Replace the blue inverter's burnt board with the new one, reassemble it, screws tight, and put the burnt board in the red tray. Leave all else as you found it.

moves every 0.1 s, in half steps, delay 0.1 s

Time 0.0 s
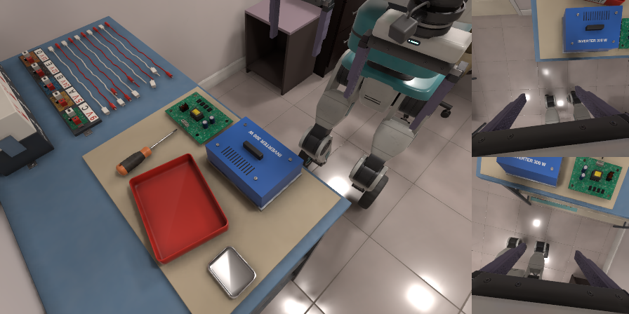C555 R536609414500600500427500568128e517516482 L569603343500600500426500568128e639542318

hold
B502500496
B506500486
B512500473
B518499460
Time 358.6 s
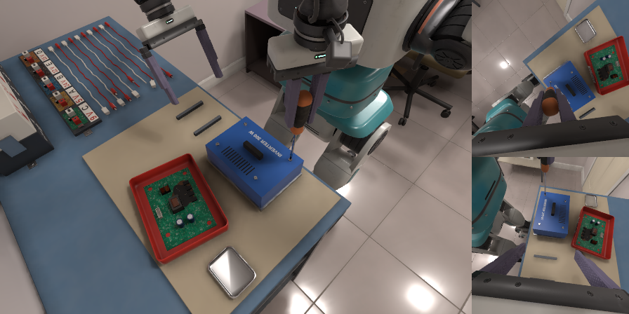C555 R472613377533587462425500434127e446573475 L526600335500600500402500479029e588510299

L499506498500600500500
L499506498500604500500
L499506498500606500500e489534474
L499506498500606500500
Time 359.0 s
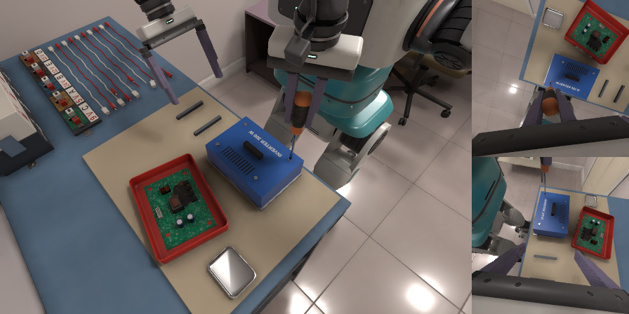C555 R472613377533587462425500434127e446573475 L527600335500600499411500545029e586517292

L500506500500604500500
L500506500500606500500e489532479
L499506498500606500500
L499506498500606500500
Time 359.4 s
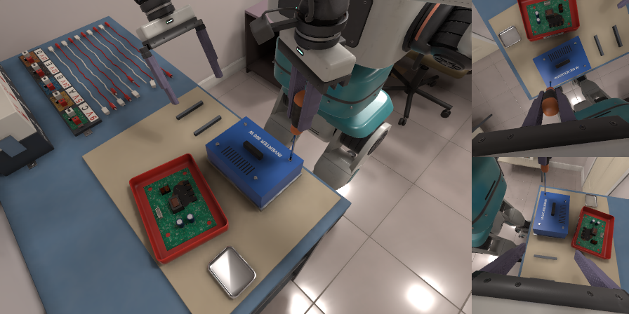C555 R472613377533587462425500434127e446573475 L526600335500600499460500592029e583524287

L499506498500606500500e491530484
L500506500500604500500
L500506500500604500500
L500506500500606500500e490530487
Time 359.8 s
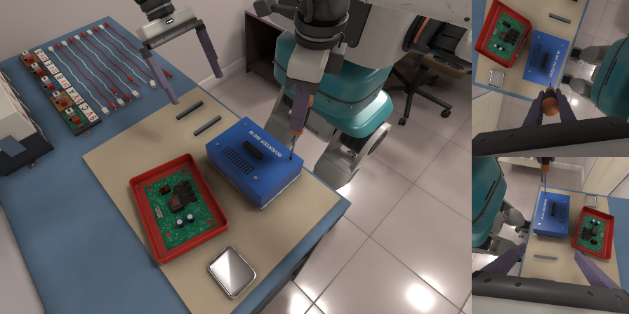C555 R472613377533587462425500434127e446573475 L526600335500600500547501588029e581530284

L499506498500606500500
L500506500500606500500
L499506498500606500500e491528489
L499506498500598500500
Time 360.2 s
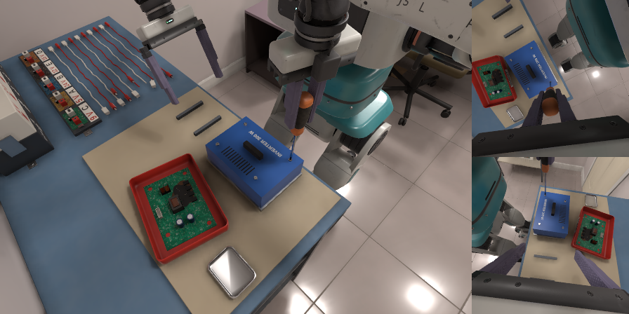C555 R472613377533587462425500434127e446573475 L526600336500600500596501527029e578537281

L500506500500560500500
L500506500500522500500
hold
hold
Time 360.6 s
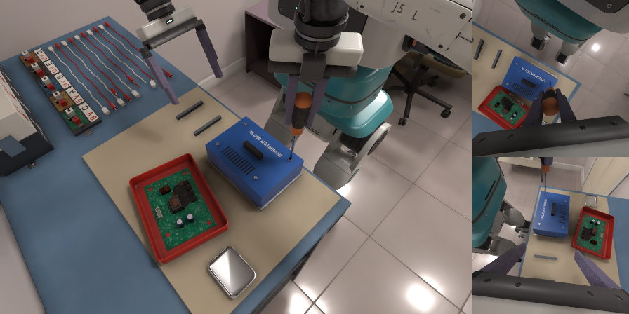C555 R472613377533587462425500434127e446573475 L526600336500600500598500481029e577540280

L499506498502546499500
L500506500502594499500e492526492
L500506500500610500500
L500504500500602500500
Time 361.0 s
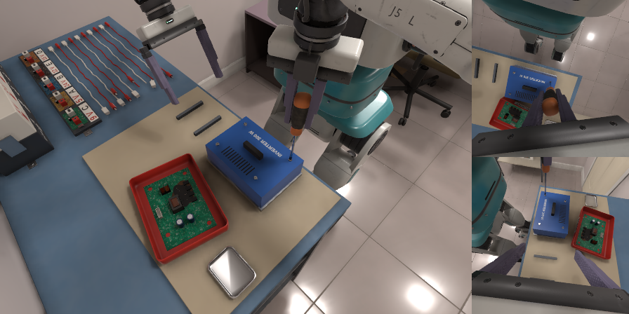C555 R472613377533587462425500434127e446573475 L526600335500600500586500449029e576543280

L500504500500564500500e496516495
L500504500500526500500
hold
hold
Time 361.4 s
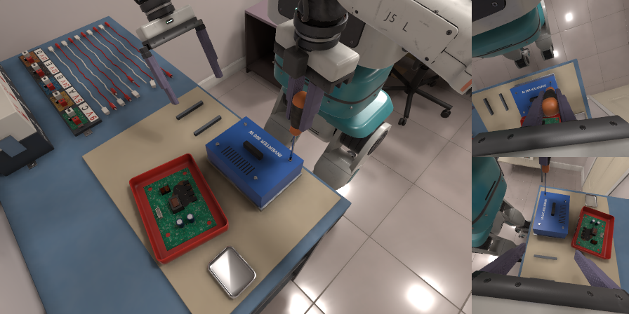C555 R472613377533587462425500434127e446573475 L526600335500600500553500415029e574546279

L500504500500548500500
L500504500500588500500
L500504500502566499500e495516498
hold
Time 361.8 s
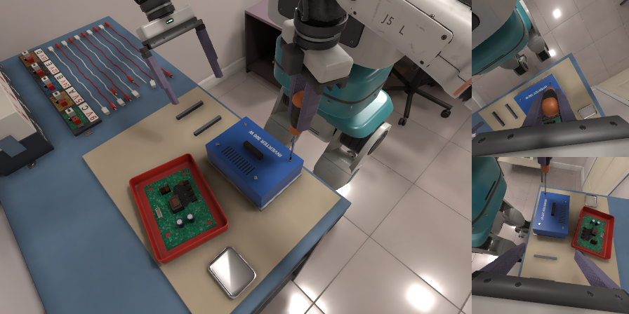C555 R472613377533587462425500434127e446573475 L526600336500600500523500403029e573548279

L500504500500508500500
hold
L500504500500504500500
L500504500500494500500
